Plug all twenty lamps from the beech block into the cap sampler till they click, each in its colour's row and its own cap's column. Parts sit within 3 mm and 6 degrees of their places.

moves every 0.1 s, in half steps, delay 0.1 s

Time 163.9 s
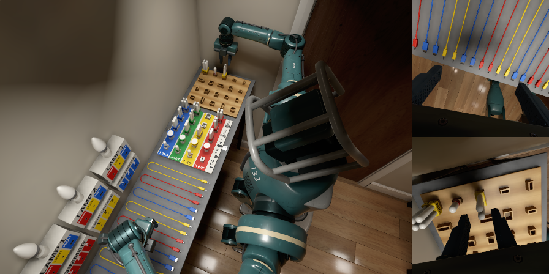C561 R522733483500600500592500462033e588678446 L451708263499600500527500596110e499639207

R500534500498500501500
R501570502
R501586502
R500580500
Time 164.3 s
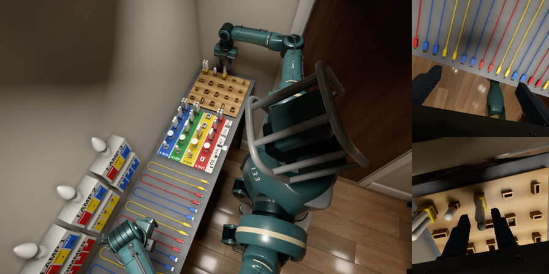C561 R523745483500600499593500462033e587679446 L451708263499600500527500596110e499639207

R499562498
R500542500
R500520500
hold
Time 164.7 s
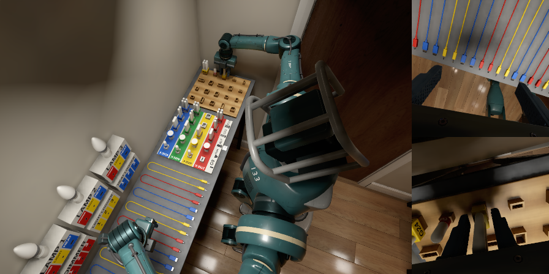C561 R523755483500600500592500462033e585680446 L451708263499600500527500596110e499639207

hold
hold
R500500500500500500468
hold
hold
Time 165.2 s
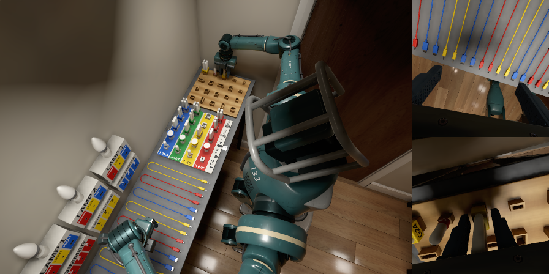C561 R523755483499600500593500462023e585680446 L451708263499600500527500596110e499639207

hold
hold
hold
R500494500
R500470500
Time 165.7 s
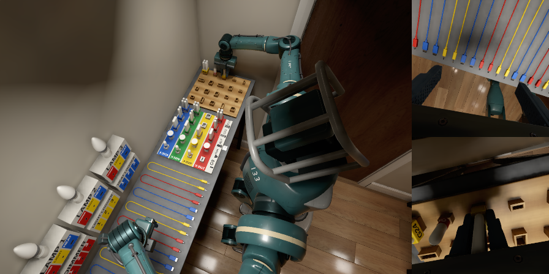C561 R523755483499600500593500462019e585680446 L451708263499600500527500596110e499639207

R499442498
R494422485
R488414468
R479432440
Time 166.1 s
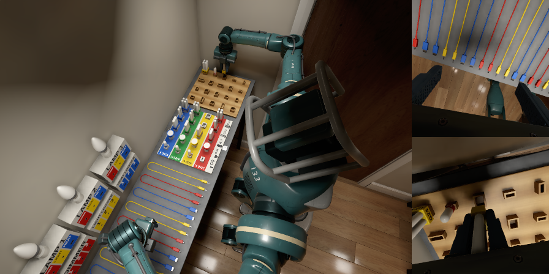C561 R521739479499600500593501462019e588679446 L451708263499600500527500596110e499638207

R470460418
R464488403
R462506400
R464518400
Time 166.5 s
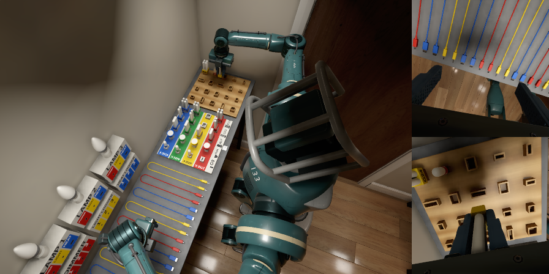C561 R514735460500600500592500462019e588678446 L451708263499600500527500596110e499638207

R464520400
R464520400
R463518401
R463520401e447506508
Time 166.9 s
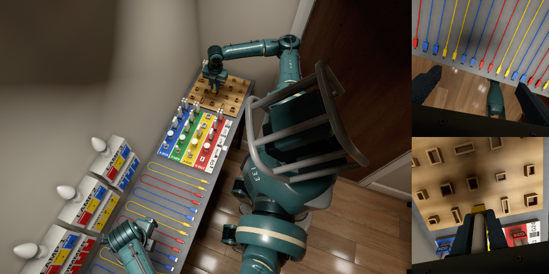C561 R506739439500600500593500462019e581680447 L451708263499600500527500596110e499638207

R463520401e440506505
R464518403500500500500e434508502
R464520400e428508500
R466518406e428510496
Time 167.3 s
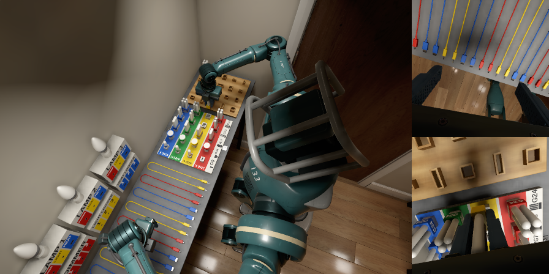C561 R499743420500600500593500462019e571681448 L451708263499600500527500596110e499638207

R469516421
R479520440
R487520461
R494512482
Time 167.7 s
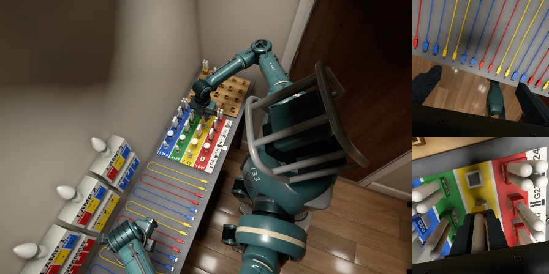C561 R494747405500600500593500462019e557684446 L451708263499600500527500596110e499639207

hold
hold
hold
hold
R500504500
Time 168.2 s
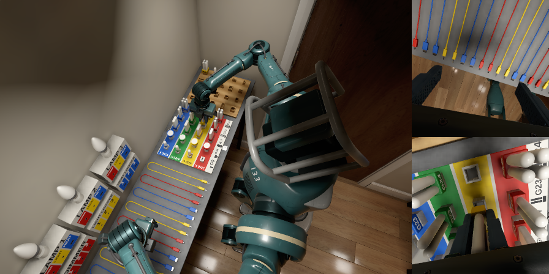C561 R493748404500600500593500462019e555685446 L451708263499600500527500596110e499639207

R501510502
R501516502
R500518500
R499522498
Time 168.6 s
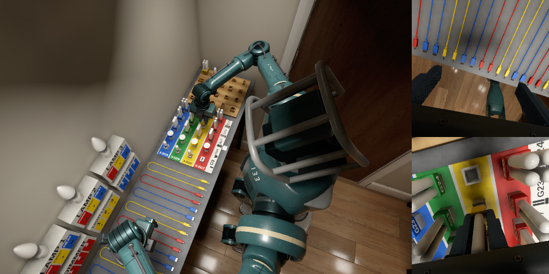C561 R493750404500600500593500462019e555685446 L451708263499600500527500596110e499639207

R500528500
R500532500
R500530500
R500530500
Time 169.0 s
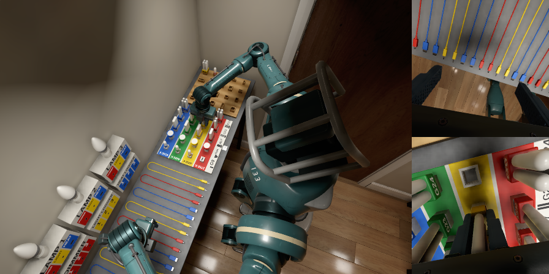C561 R493754404499600500593501462019e554687445 L451708263499600500528500596110e499638207

hold
hold
hold
R500514500
R500498500
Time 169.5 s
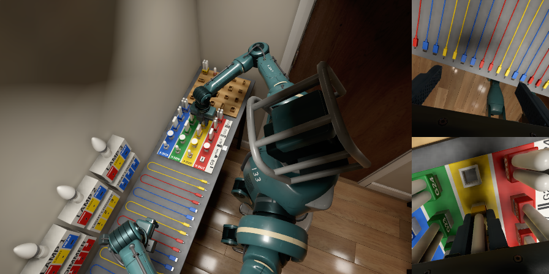C561 R493754404499600500593501462019e554687445 L451708262499600500527500596110e499639207

R500496500
hold
hold
hold
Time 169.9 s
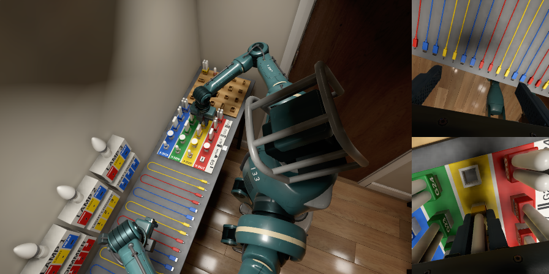C561 R493754404499600500593501462019e555687446 L451708263499600500527500596110e499639207

R500496500502500499511
hold
R500496500
hold
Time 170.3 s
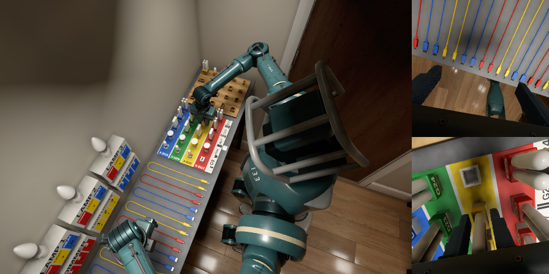C561 R493754404500600501593501462030e554687445 L451708263499600500527500596110e499639207

R500496500
R501474502
R502448508
R505430527
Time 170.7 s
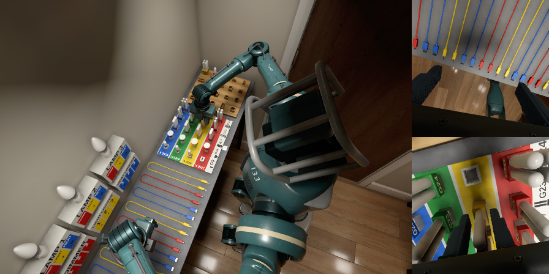C561 R493748405500600501592501462030e555685446 L451708263499600500527500596110e499639207

R510426548e535470507
R514440571e549472508
R517462588
R517480599
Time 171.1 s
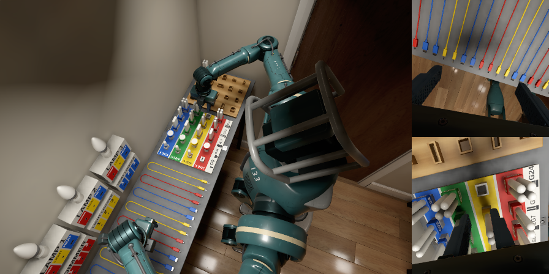C561 R496735419500600500592501462030e565680447 L451708263499600500527500596110e499638207

R518494601
R519500603
R519502600
R519502600
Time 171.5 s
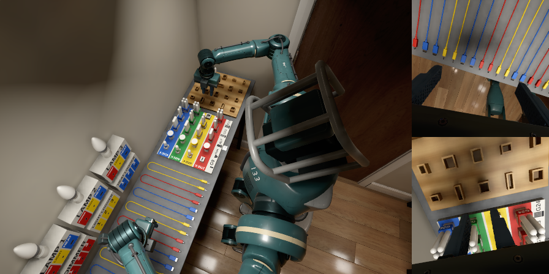C561 R500734437500600500593500462030e573680448 L451708263499600500527500596110e499638207

R519502603
R519500603
R518500601500500500500
R518502601
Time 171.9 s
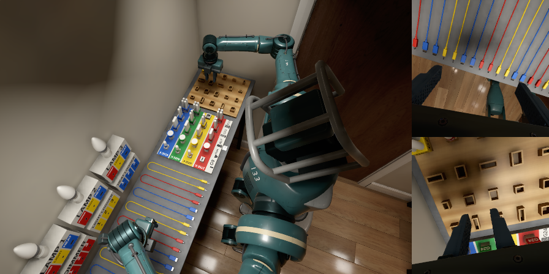C561 R504735462500600500592500462030e578679447 L451708263499600500527500596110e499638207

R518502598
R517502592
R515502581
R511500566
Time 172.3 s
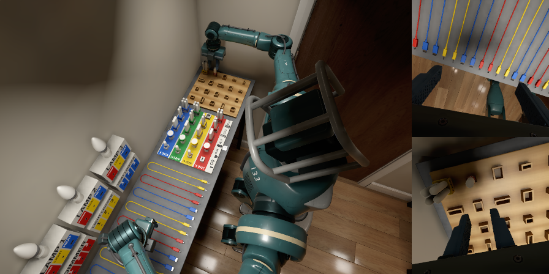C561 R508735480500600499592500462030e576680447 L451708263499600500527500596110e499638207

R507500547
R504500526e491494501
hold
hold
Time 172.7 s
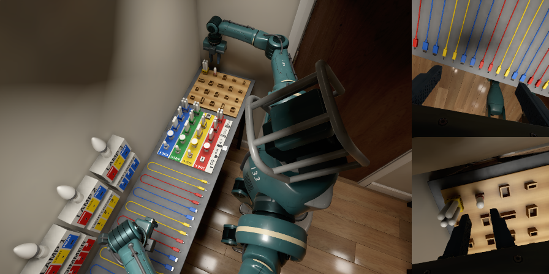C561 R509735488500600500593500462030e572679448 L451708263499600500527500596110e499638207

hold
R500532500
R501564502498500501500
R501580502
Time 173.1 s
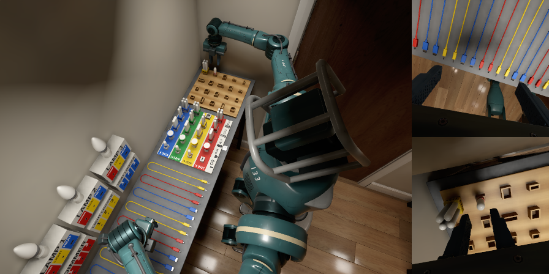C561 R509742488500600500593500462030e572681448 L451708263499600500527500596110e499638207

R500576500
R499560498
R499540498
R500520500
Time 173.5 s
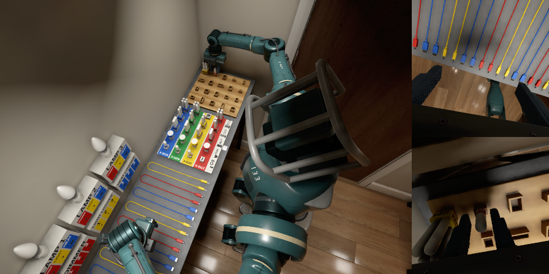C561 R509754488500600499593500462030e570684447 L451708263499600500527500596110e499638207

hold
hold
hold
R502500499500500500470
hold
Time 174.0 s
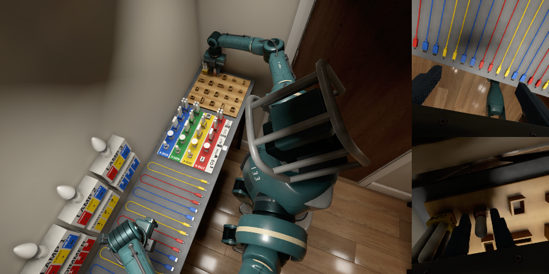C561 R509755488499600499593500462030e570684447 L451708263499600500527500596110e499638207

R500500500
hold
hold
hold
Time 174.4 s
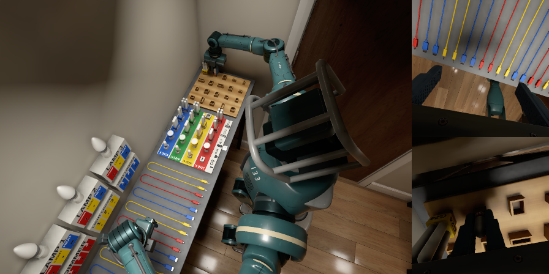C561 R509755488499600499593500462015e570684447 L451708263499600500527500596110e499638207

R500484500
R500454500
R498426489500496500500
R494408471500490500500
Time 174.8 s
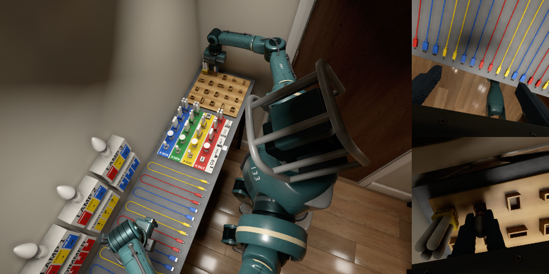C561 R509749488499600499593500462015e571683447 L451708263499600500527500596110e499638207

R494412446500482500500
R491432422499474498500
R487454403499466498500
R485474393499462498500
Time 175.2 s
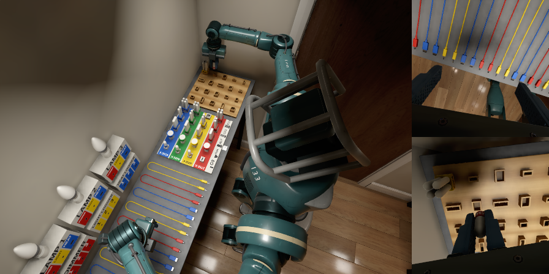C561 R508732475500600500597500477015e577679447 L451708263499600500527500596110e499638207

R483486389498462501500
R484492386498462501500
R485494388497460499500
R484494386499460498500
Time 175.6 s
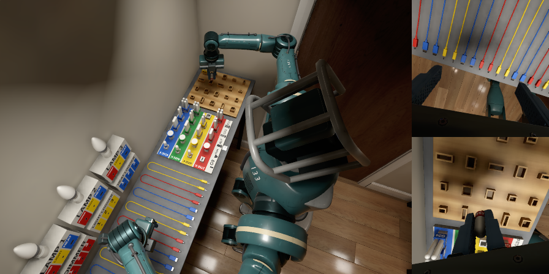C561 R504729449500600500600500509015e578679447 L451708263499600500527500596110e499638207

R484494386499462498500e473496502 Le501500502
R484492386497462499500e463496503
R485490388498462501500e455498503
R485492388500462500500e444498500
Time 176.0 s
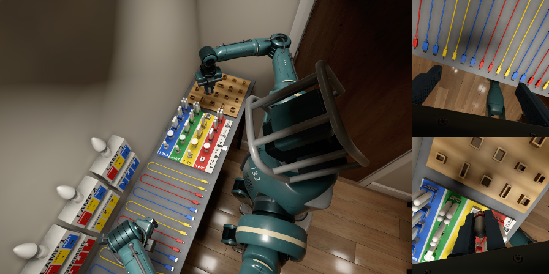C561 R501727427500600499594500533015e574678448 L451708263499600500527500596110e499638207

R485492388500460500500e434496499
R484494391497462499500e427498494
R483494389497462499500e419498489
R483492389500462500500e412494480
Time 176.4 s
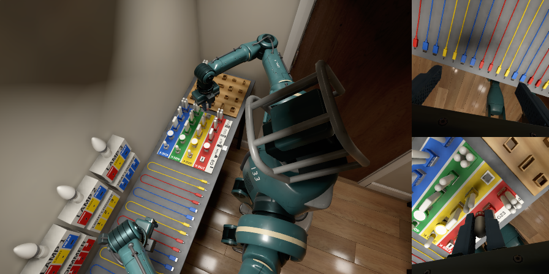C561 R497726401501600500579500562015e556678446 L451708263499600500527500596110e499638207

R485490388500462500500e405490472
R485492388498462501500
R483498389498462501500
R486506390498460501500
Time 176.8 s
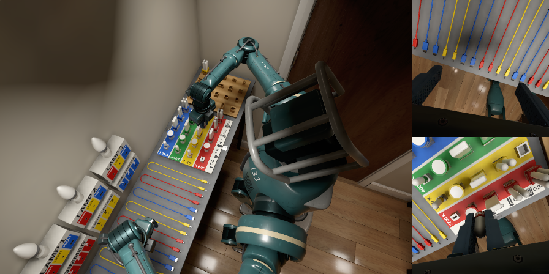C561 R494724380500600500561500579015e540677441 L451708263499600500527500596110e499638207

R487528399500464500500
R488558417500472500500
R491580441497480499500
R496590470498490501500
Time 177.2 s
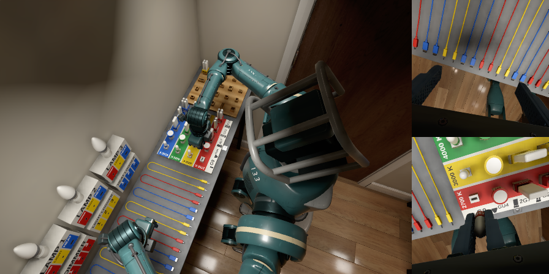C561 R491733360501600501540499592015e521680430 L451708263499600500527500596110e499638207

R499582491e497534495
R502566499
R500540500
R500518500
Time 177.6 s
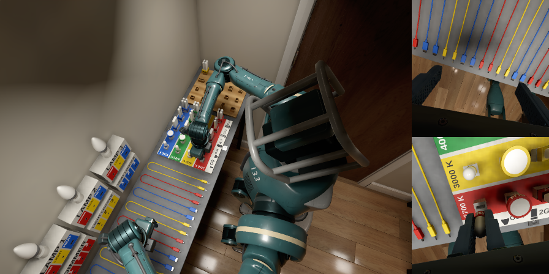C561 R491749357501600500538499593015e518689427 L451708263499600500527500596110e499638207

hold
hold
hold
R499504503499500498500
R499508503
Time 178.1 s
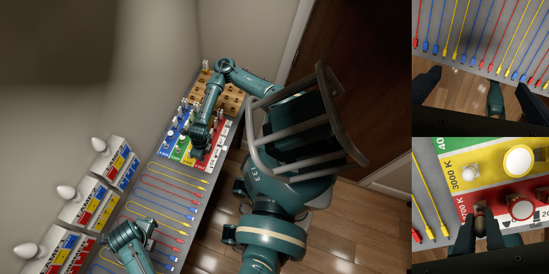C561 R491750358501600500538500593015e519689427 L451708263499600500527500596110e499638207

R500514500
R500518500
R500518500
R500520500
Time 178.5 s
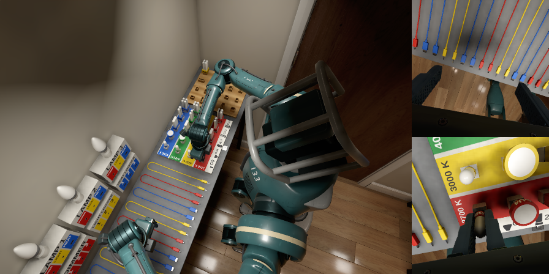C561 R491754358501600500538500593015e519691426 L451708263499600500527500596110e499638207

R500526500
R500530500
R500530500
hold
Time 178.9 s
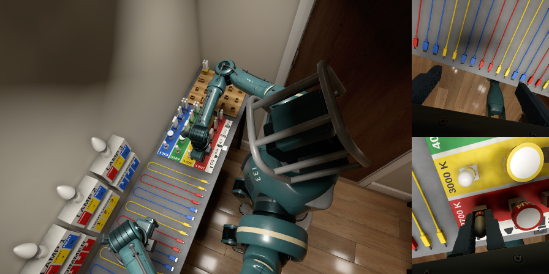C561 R491755358501600500538500593015e519692426 L451708263499600500528500596110e499638207

hold
hold
R500514500
R500498500
R500496500
